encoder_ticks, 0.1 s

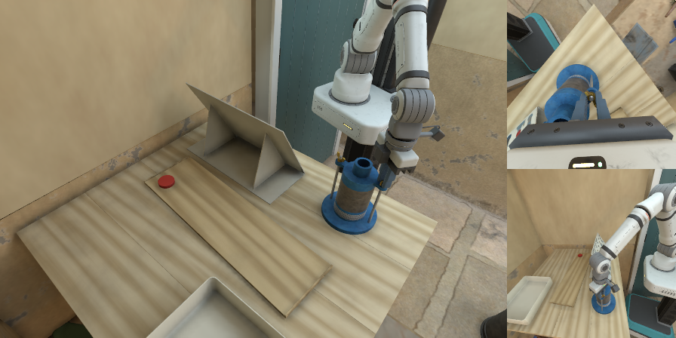R joints -52 32 95 0 53 75, 404 444 189, 0 0 -100, 39 92 0, 15. Torso joints 574. Base. Camera 1021 757 778, -41 -62 -67, -84 55 0
1455,2408,3132,2051,2651,2901,15,574,0,0,2048

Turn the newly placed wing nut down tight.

1455,2407,3132,2051,2651,3108,0,574,0,0,2048
